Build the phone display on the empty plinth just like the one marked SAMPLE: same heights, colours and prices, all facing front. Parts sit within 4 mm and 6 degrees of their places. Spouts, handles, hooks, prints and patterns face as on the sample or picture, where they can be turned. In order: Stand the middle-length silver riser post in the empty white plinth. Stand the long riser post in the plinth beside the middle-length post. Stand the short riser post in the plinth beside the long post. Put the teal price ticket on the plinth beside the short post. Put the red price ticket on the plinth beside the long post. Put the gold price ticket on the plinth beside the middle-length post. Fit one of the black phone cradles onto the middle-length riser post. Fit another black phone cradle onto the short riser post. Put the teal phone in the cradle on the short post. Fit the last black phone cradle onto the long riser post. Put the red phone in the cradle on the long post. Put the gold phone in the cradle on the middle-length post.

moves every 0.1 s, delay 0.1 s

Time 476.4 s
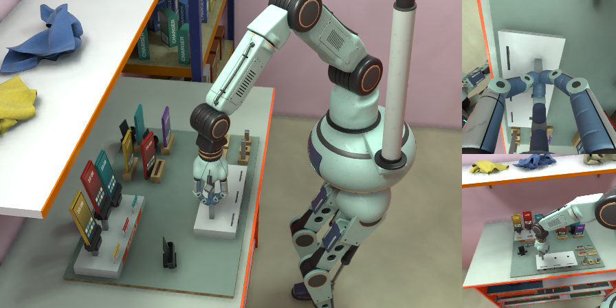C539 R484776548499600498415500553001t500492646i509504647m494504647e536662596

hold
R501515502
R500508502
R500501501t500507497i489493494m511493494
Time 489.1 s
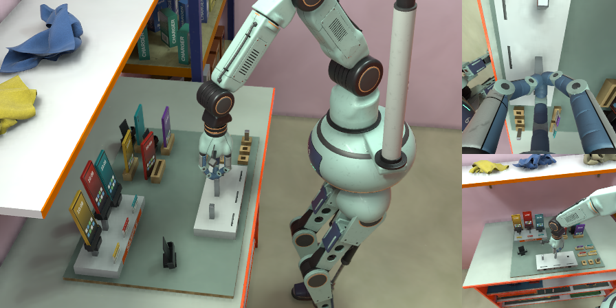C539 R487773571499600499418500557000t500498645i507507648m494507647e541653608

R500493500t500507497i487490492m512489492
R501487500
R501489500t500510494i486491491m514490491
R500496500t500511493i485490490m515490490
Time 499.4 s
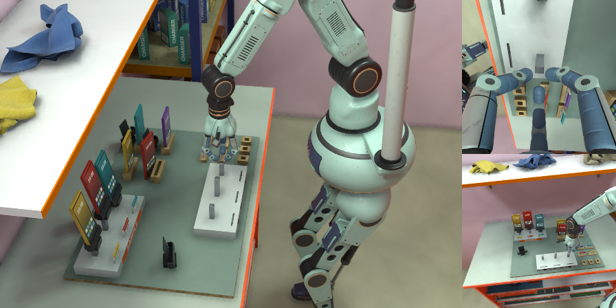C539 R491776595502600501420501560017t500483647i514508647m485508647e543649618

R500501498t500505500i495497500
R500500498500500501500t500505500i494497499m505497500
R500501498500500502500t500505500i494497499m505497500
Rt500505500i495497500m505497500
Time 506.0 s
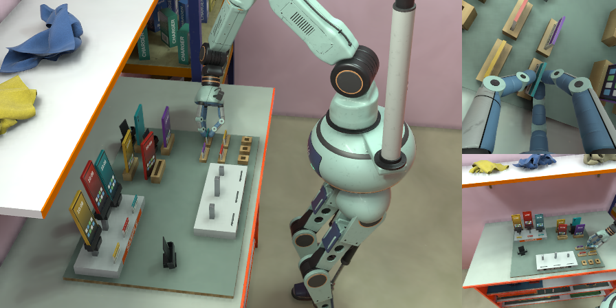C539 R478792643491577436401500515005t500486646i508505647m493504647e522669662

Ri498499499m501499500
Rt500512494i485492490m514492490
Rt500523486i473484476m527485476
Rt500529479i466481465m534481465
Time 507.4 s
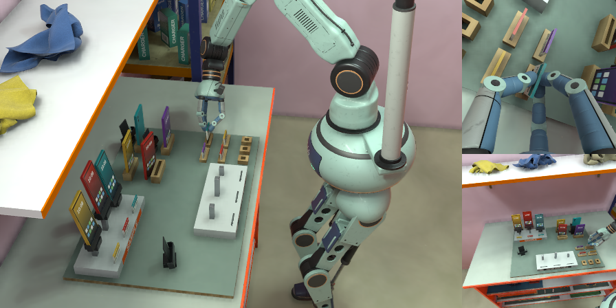C539 R479784641490577437401499515000t500489645i505503645m495502645e528662657

R520485462501501501500
R522490456500500502500
R524496454500500502500
R524501454500500503500
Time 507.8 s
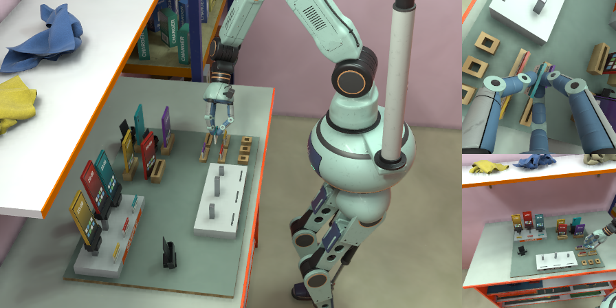C539 R489779621487578438401496516000t500489645i505503645m495502645e535653646

R524504455499499503500
R524506455499499503500
R522507458500500503500
R520507462
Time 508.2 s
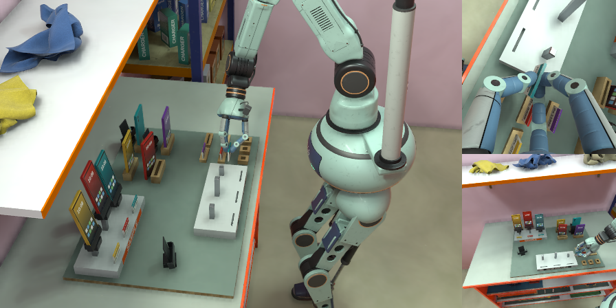C539 R498781604484577438401492515000t500489645i505503645m495502645e537651637

R516506472501499501500
R511504481
R505502491501499500500
R501500498
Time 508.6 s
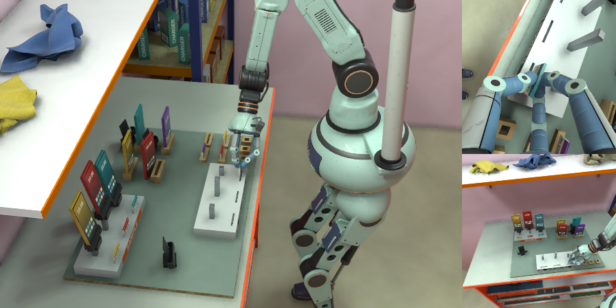C539 R504783593484578439402491514000t500489645i505503645m495502645e537651631

R500499500500500500500
hold
hold
R500503500499500498500
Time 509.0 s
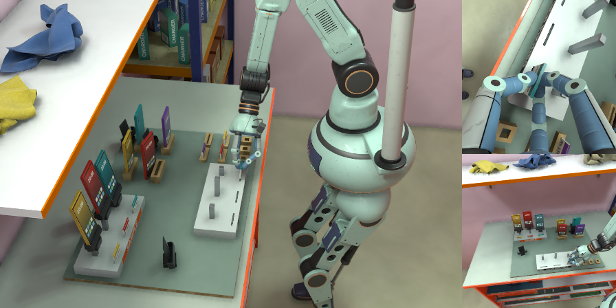C539 R504783592484578439401491514000t500489645i505503645m495502645e538651631

R500506500498501497500
R499506500
R499504500
R499503500
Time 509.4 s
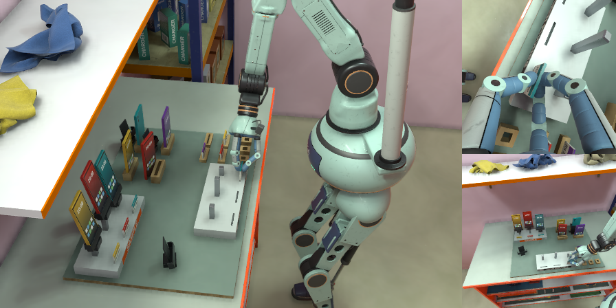C539 R504785592485577438401493515000t500489645i505503645m495502645e535653632

R500503500
R499503500
R499503500
hold
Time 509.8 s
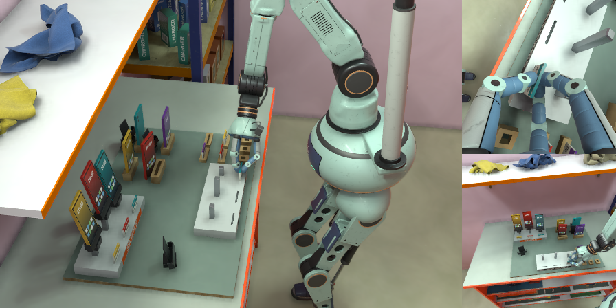C539 R504786592485577438401493515000t500489645i505503645m495502645e533654632

hold
hold
R500503500
R500506500
hold
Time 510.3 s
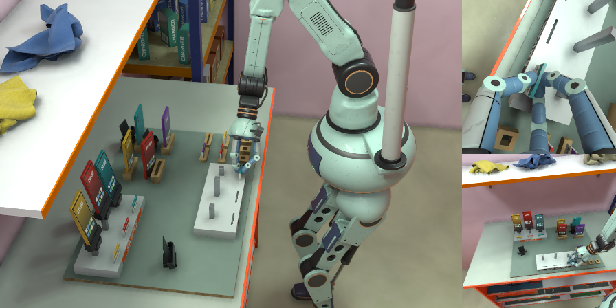C539 R504788592485577438401493515000t500489645i505503645m495502645e532655632

hold
R500501500
hold
Rt500521487i474485477m526485477
Rt500507496i490494494m510494494
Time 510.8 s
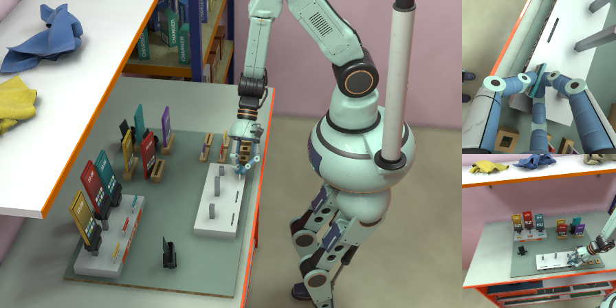C539 R504788592485577438401493515000t500489645i505503645m495502645e532655632

Rt500499500i501500500m499500500
Rt500497500i502501500m497501500
Rt500497500i503502500m497502500
hold
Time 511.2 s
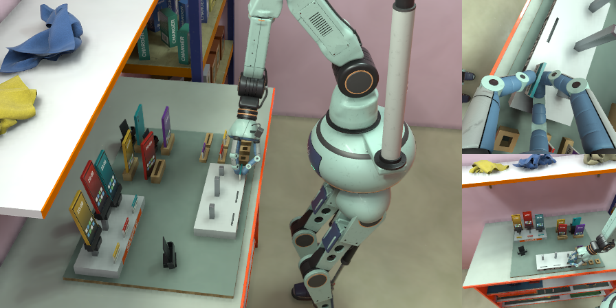C539 R504788593485577438401493515004t500486645i508504646m493504645e532655632

hold
Ri504502500m496502500
Rt500500501m495503501
R500498500i504502501m495503501
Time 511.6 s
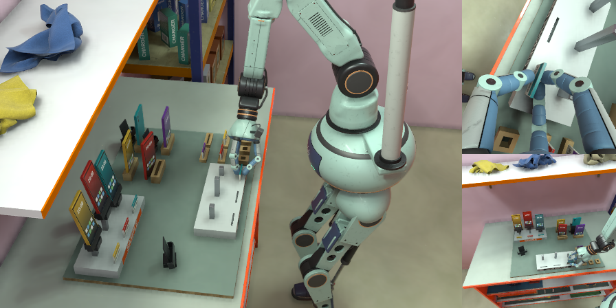C539 R504788592485577438401493515010t500485645i511506646m490506645e531655632

R500489500i503502501
R500481500t500499501
R499479502t500499500
R497483506499500499500
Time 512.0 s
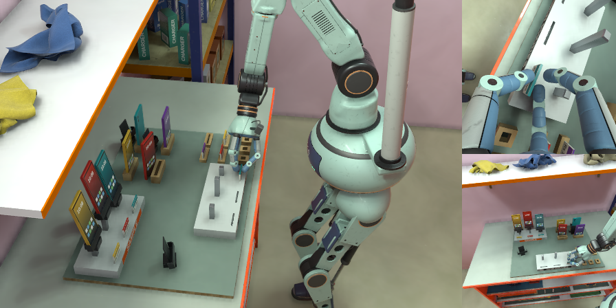C539 R504782593485577438401493515016t500484647i514508647m486508646e538650632

R492488517498500498500m499500500
R486493529498499497500
R481499538499498496500
R478505542501498497500
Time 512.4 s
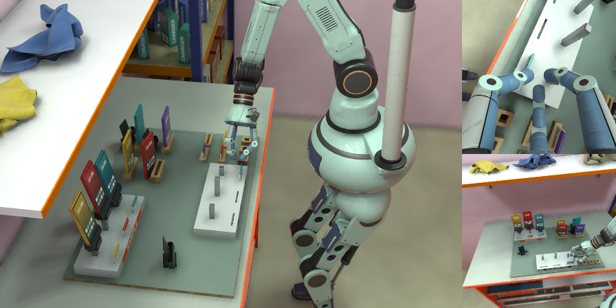C539 R498778604489576436401498514017t500484646i514508647m486508646e538650638

R478509541502498498500
R481510537502498498500
R486509528
R491507519501501500500
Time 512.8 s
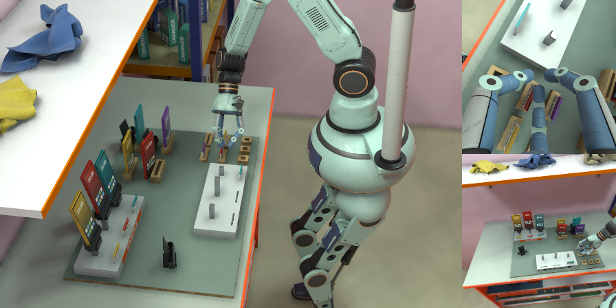C539 R490782620493578437401500511017t500484646i514508647m486508646e532656646

R496504510
hold
hold
hold
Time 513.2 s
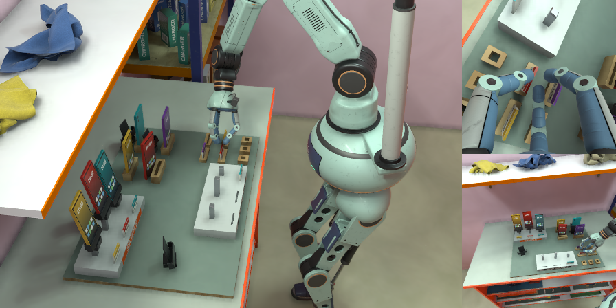C539 R489783622492578438401500512017t500484646i514508647m486508646e531657648

hold
R499507500
R499514501
R500517501
R500516500
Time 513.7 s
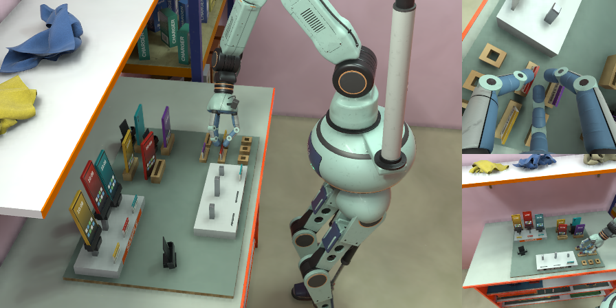C539 R489787622492578438401500512017t500484646i514508647m486508646e527660649

R500513500
R501509500
R500505500
hold
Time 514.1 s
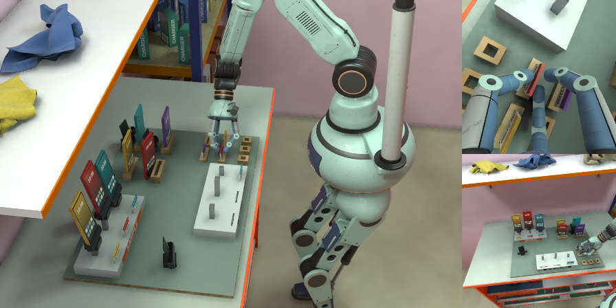C539 R489792622492578438401500512017t500484646i514508647m486508646e524663650

hold
hold
Rt500503500i497498500m502499500
Rt500504500i496498500m504498500
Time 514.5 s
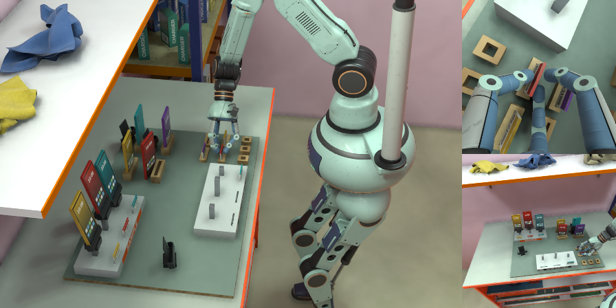C539 R489792622492578438401500513017t500484646i514508647m486508646e524663650

Rt500504500i496498500
Rt500499500i495497500m504498500
Rt500499500i495497500m504498500
Ri495497500m504498500
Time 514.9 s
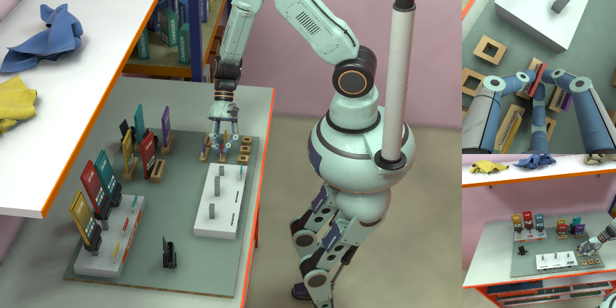C539 R489792622492578438401500513008t500485647i509505647m491505646e524663650

Ri495497499m504498500
Rm504498500
Rt500504499i495497497m504498498
Rt500516492i481489486m518490487
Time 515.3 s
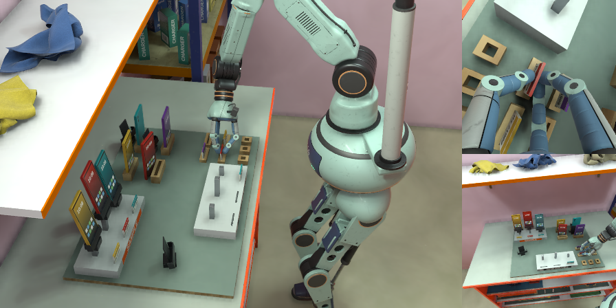C539 R489792622492578438401500513004t500485647i506503647m493504647e524663650

Rt500526484i469482472m529484473
Rt500529480i465480464m533482466
Rm533482467
hold
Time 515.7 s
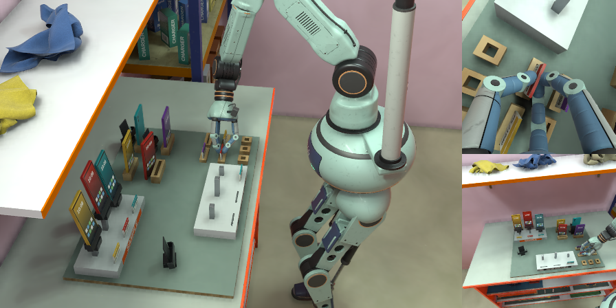C539 R489792622492578438401500513000t500489645i504502646m495502645e524663650

hold
R500491500
R500483500
R502482496
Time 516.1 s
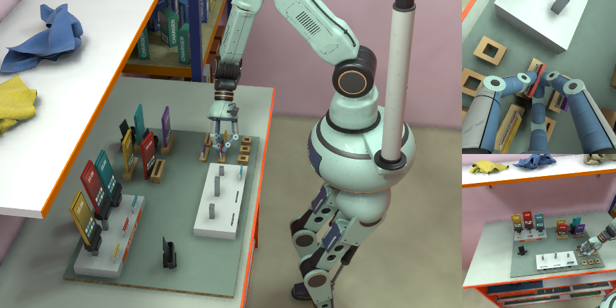C539 R489790622492578438401500512000t500489645i504502646m495502645e527660649

R505484490499500500500
R508481480
R510478471500500501500
R512479461500500502500
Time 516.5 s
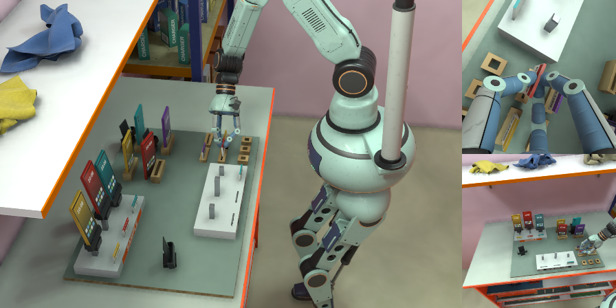C539 R492781616492578438401499513000t500489645i504502646m495502645e534653643

R512483454501500503500
R510489451501500504500
R508495450501501504500
R507501450502501503500
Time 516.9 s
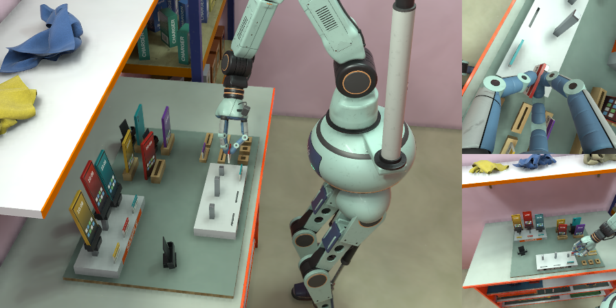C539 R497775593487579440401494514000t500489645i504502646m495502645e542648632

R507506451502500503500
R507511455
R507515463499499501500
R505516474
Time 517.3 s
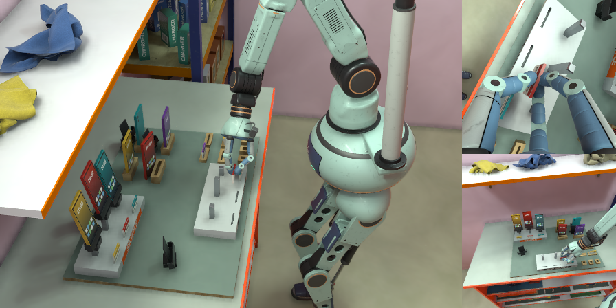C539 R500779574485579441401491513000t500489645i504502646m495502645e541650622

R503513484
R501507492
hold
hold
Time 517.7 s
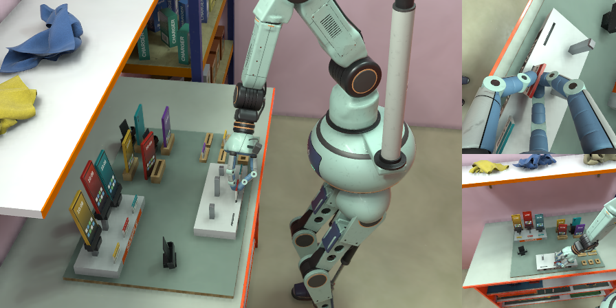C539 R501783570485579441401491513000t500489645i504502646m495502645e538652619

R500500501
hold
R501503500498500499500
R501505500497500498500
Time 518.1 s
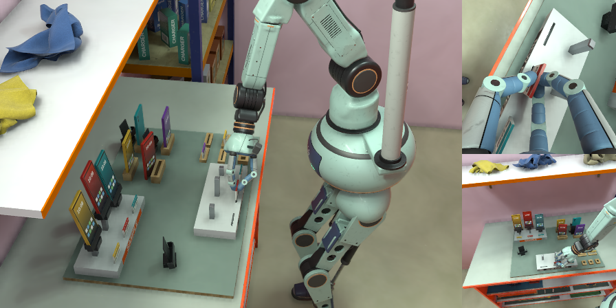C539 R501783570485579440401491513000t500489645i504502646m495502645e537653619

R500505501
R500503501
R500503500
R500503500
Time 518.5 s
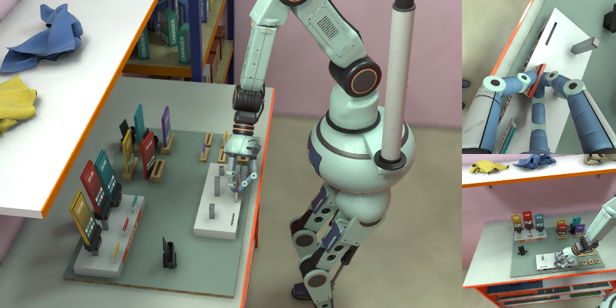C539 R501785570486577438401493513000t500489645i504502646m495502645e535654619

R499503500
R499503500
R499502500
hold
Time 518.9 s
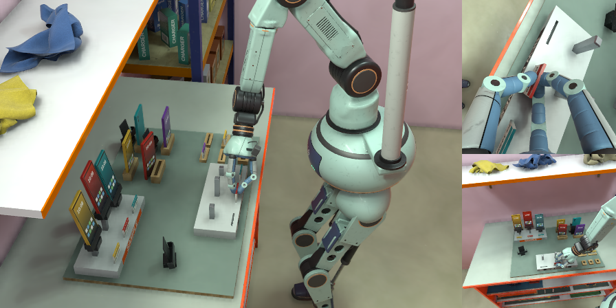C539 R500786570486577438401493513000t500489645i504502646m495502645e534655618

R500500500
hold
hold
R500503500
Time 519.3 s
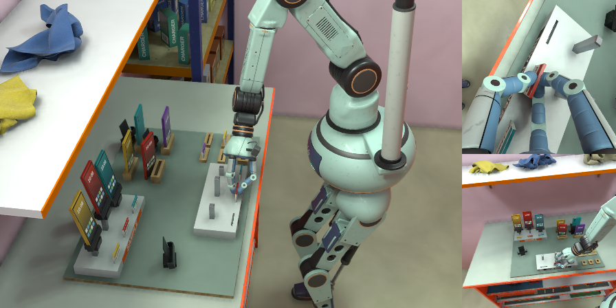C539 R500786570486577438401493513000t500489645i504502646m495502645e534655618

R500506500
R500505500
hold
hold
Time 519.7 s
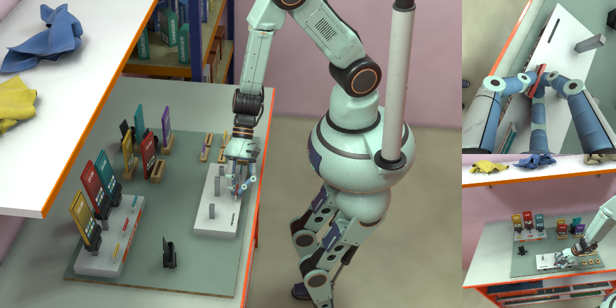C539 R500788570486577438401493513000t500489645i504502646m495502645e532656618

R500501500t500521487i472484476m526486478
R500500500t500507497i489494494m510495494
Rt500499500i501500500m499500500
Rt500497500i502501500m498501500
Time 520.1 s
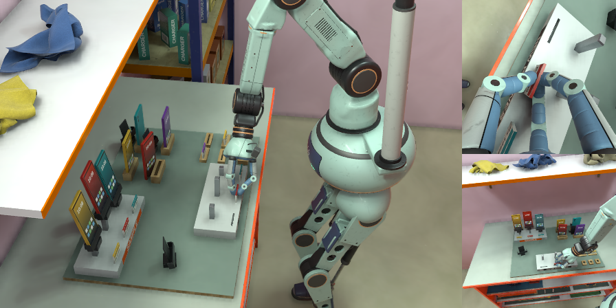C539 R500787570486577438401493513000t500488646i505503647m494503645e533656618

Rt500496499i503502499m497502499
hold
Rm498501500
Rt500501501i506503501m496503501
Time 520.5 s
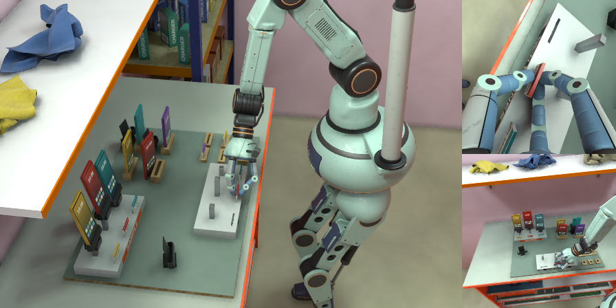C539 R500788570486578438401493513008t500483645i508505646m491504645e532656618

R500498500m495503501
R500489500t500501501m496503501
R500480501t500500501i502502500
R500480504i501501500
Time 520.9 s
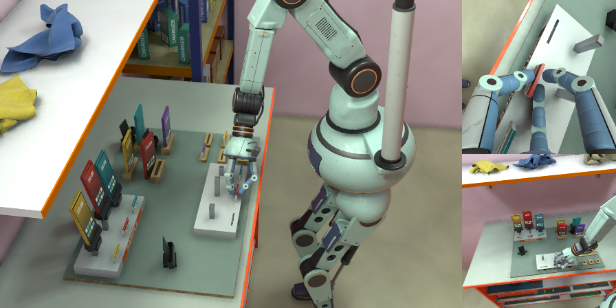C539 R500784570486577438401493513014t500484646i513507647m487507646e536653619

R499485509501500499500t500499500
R498491522
R496495535502501498500
R496498546
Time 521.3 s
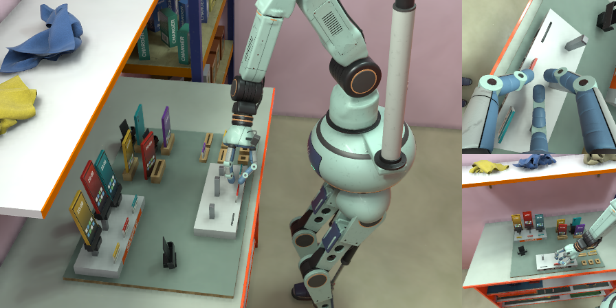C539 R500779577487578439401493513016t500484646i514508647m487508646e541649625

R496498552500500498500
R496499555
R496501555499500498500
R495502555499500498500
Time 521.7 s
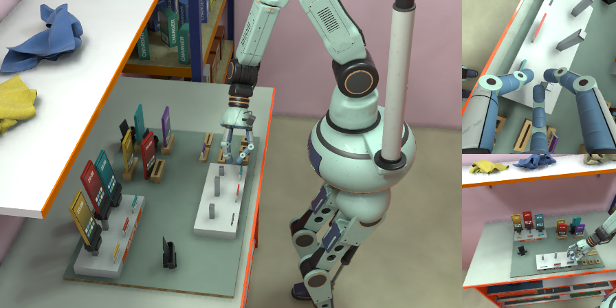C539 R498778603489578439401496514016t500483646i514508647m486508646e540649637

R494503554
R494504554499500499500
R493505553499499498500
R491507549
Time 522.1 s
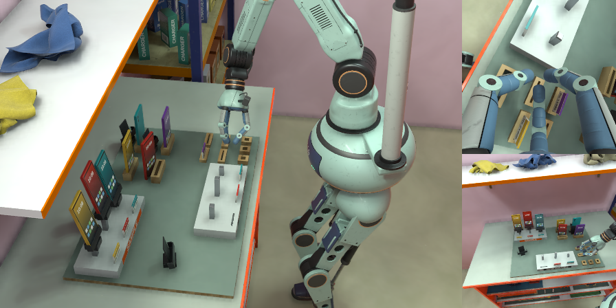C539 R496779626491577437401499513016t500483646i514508647m486508646e536653650

R491508542
R492508532
R494507521
R496504510500500499500
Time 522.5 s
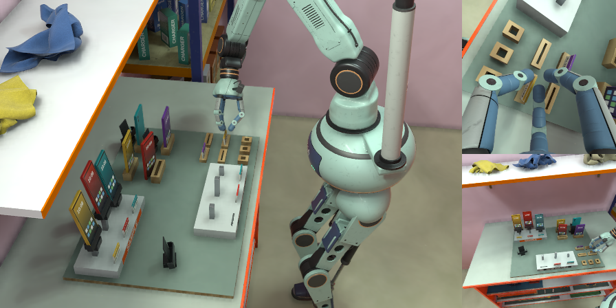C539 R493782640491577437401499513016t500483646i514508647m486508646e533658658

hold
R500501500501500500500
hold
R500500500
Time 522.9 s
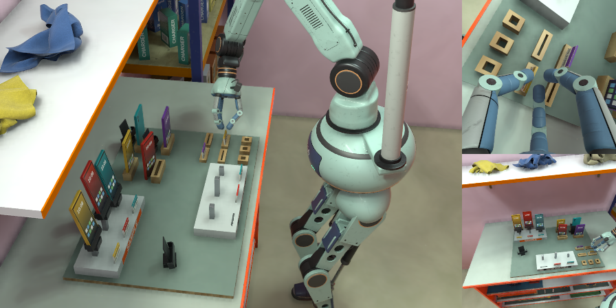C539 R492783641492578438401500513016t500483646i514508647m486508646e532658658

R500501500
R499507500
R499513500
R500516500
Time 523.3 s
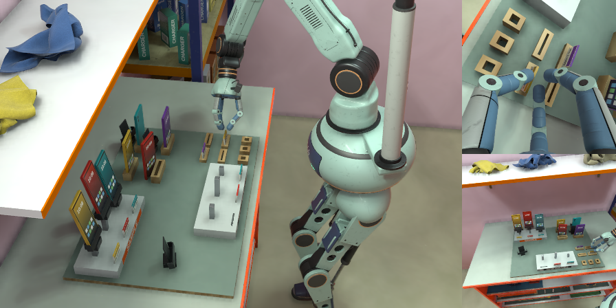C539 R492785641492578438401500513016t500483646i514508647m486508646e530660659

R500516500
R500513500
R500510500
hold
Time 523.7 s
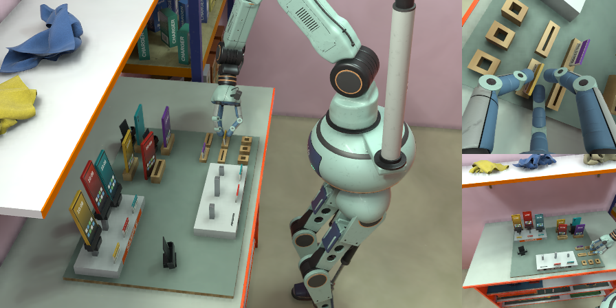C539 R492792641492578438401500513016t500483646i514508647m486508646e527664661

hold
hold
Rt500504500i496497500m503498501
hold
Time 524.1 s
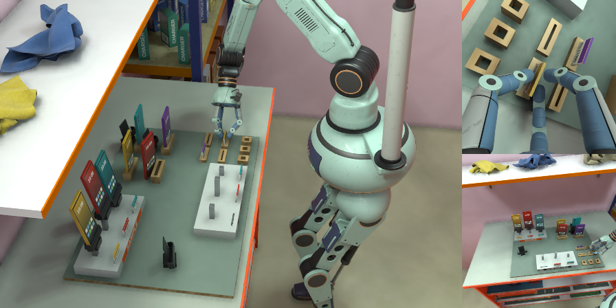C539 R492792641492578438401500513013t500485646i512507647m487507647e527664661

Rt500505500i495497500m504498500
Rt500499500i495498500m505497500
Rt500499500i495498500m505497500
Ri495497500m505497500
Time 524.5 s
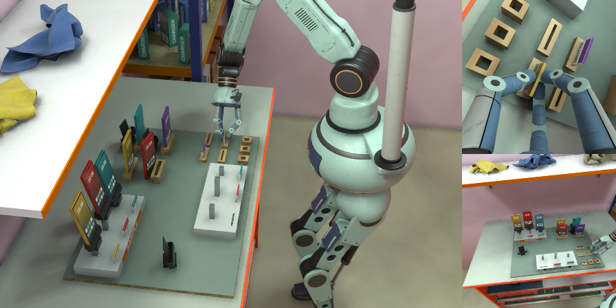C539 R492792641492578438401500513006t500485647i508505647m492505647e527664661

Rt500502500i498498499m502499499
Rt500513494i485491489m515492489
Rt500524486i472484475m527485476
Rt500530479i466480465m534481466
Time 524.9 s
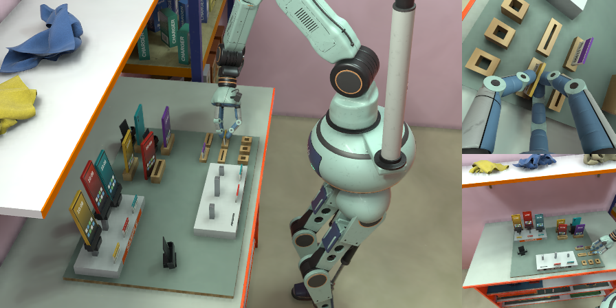C539 R492792641492578438401500513000t500488646i505503646m495502645e527664661

Rt500528480i467481466m533482467
hold
hold
R500492500
